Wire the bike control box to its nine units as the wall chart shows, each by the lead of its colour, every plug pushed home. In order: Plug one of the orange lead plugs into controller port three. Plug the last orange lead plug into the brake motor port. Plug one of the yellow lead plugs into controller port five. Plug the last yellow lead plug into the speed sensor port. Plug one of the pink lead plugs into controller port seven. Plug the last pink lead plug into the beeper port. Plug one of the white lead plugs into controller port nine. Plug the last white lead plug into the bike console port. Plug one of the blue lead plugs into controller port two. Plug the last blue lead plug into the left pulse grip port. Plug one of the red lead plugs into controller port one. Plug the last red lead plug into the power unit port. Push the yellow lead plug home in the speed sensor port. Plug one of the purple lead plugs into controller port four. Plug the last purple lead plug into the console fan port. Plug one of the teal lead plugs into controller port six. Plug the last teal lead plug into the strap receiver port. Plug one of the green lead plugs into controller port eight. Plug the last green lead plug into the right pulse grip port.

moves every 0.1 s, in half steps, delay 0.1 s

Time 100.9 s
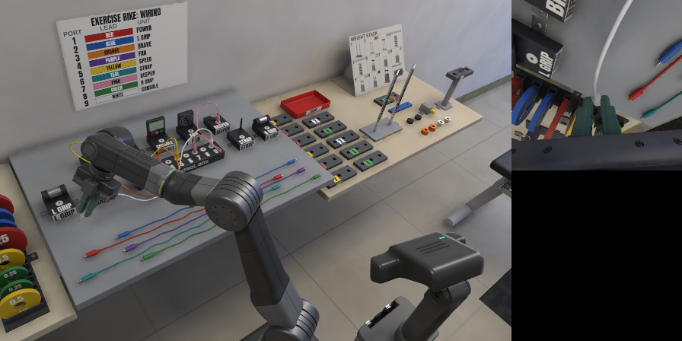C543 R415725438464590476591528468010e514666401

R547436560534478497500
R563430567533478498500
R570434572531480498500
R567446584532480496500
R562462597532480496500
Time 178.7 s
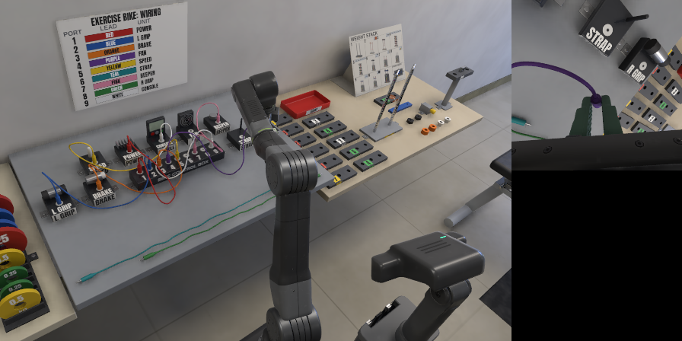C543 R537717534511595530519468593013e546664425

R378454524507528542500
R378458524509528542500
R377466525509530542500
R380490529507530542500
R385516533507528542500
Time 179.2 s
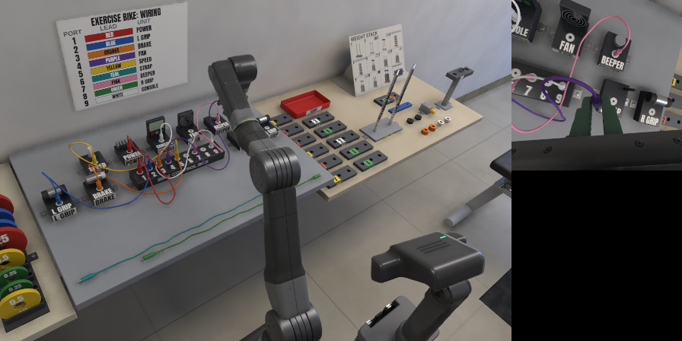C543 R499707542481591538558479579013e535670432

R391536535509528541500
R402552533508526538500
R425570530506522533500
R452584528506518526500
R474580522505512519500
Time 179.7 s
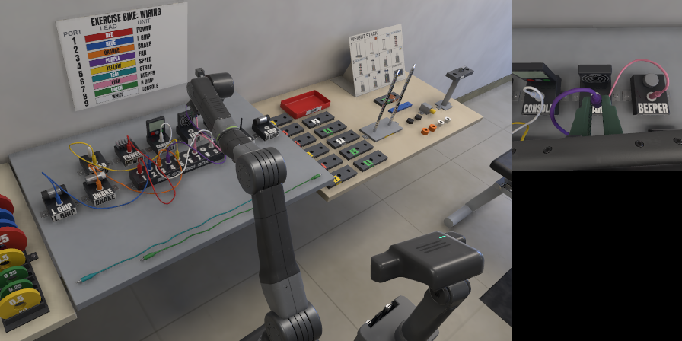C543 R476723551463579549578498562013e529674435

R489566515504508512500
R498542510
R498522504
hold
hold
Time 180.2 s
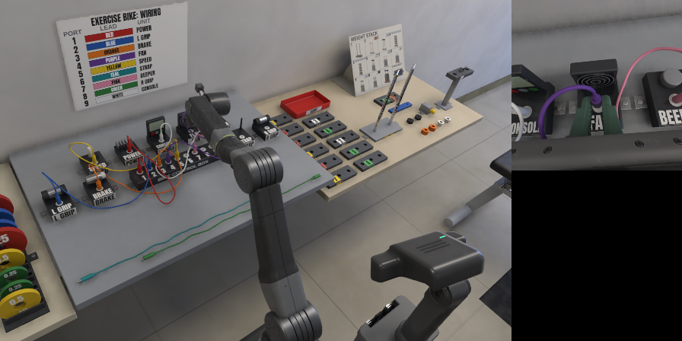C543 R473734554460576551580502559013e528676437

hold
hold
R503504499
R503510499
R503512499
R502512496
